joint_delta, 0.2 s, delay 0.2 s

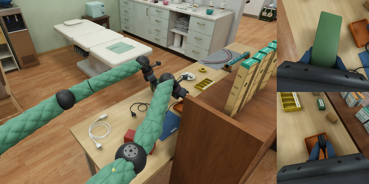R joints 93 -5 -84 26 -133 77 40, 1181 -7 66, 57 -38 -73, -20 -92 32, 22. L joints 85 22 -60 47 71 -77 -10, 1150 220 69, 43 -25 -87, -51 -86 0, 60. Torso joints 453. Camera 376 -481 790, 52 61 -60, 75 -66 0

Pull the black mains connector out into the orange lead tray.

R492505497509497497508478 L488506494509506517498490
